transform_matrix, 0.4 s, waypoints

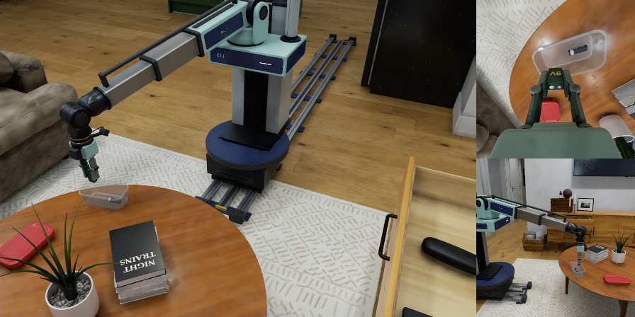R 821 -225 519, 1 0 -100, 4 100 0, 25. Camera 1545 657 1333, -74 -34 -59, -42 91 1
matrix: -0.999 0.041 0.005 0.821 0.041 0.999 0.000 -0.225 -0.005 0.000 -1.000 0.519; gripper: 0.025

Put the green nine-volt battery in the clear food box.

matrix: -0.999 0.041 0.005 0.821 0.041 0.999 0.000 -0.225 -0.005 0.000 -1.000 0.459; gripper: 0.000
